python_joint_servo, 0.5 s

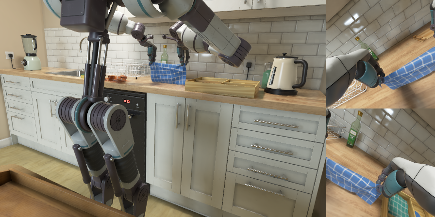R joints 68 30 -61 108 23 -88 61, 734 -26 1068, 16 -1 -99, 99 -1 16, 0, tips 22 47 152, 32 66 155, 5 67 154. L joints 111 54 -115 112 41 -54 80, 735 225 1069, 16 1 -99, -99 0 -16, 0, tips 20 -47 153, 30 -63 155, 6 -63 154. Torso joints 552. Base. Camera -654 -606 1128, 86 45 -25, 47 -88 3
right.servo_j([1.183, 0.520, -1.062, 1.889, 0.409, -1.531, 1.071])
right.gripper.move(0.000)
right.move_thumb(0.022, 0.047, 0.152)
right.move_index(0.032, 0.066, 0.155)
right.move_middle(0.005, 0.067, 0.154)
left.servo_j([1.939, 0.935, -2.011, 1.954, 0.711, -0.950, 1.399])
left.gripper.move(0.000)
left.move_thumb(0.020, -0.047, 0.153)
left.move_index(0.030, -0.063, 0.155)
left.move_middle(0.006, -0.063, 0.154)
torso.move(0.552)
base.move(0.000, 0.000, 0.000)

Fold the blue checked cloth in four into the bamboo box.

right.servo_j([1.099, 0.544, -1.081, 1.958, 0.410, -1.566, 1.111])
right.move_thumb(0.024, 0.072, 0.142)
right.move_index(0.028, 0.049, 0.146)
right.move_middle(0.006, 0.059, 0.150)
left.servo_j([1.890, 0.964, -2.050, 2.021, 0.690, -0.965, 1.439])
left.move_thumb(0.025, -0.078, 0.141)
left.move_index(0.028, -0.042, 0.146)
left.move_middle(0.007, -0.055, 0.150)
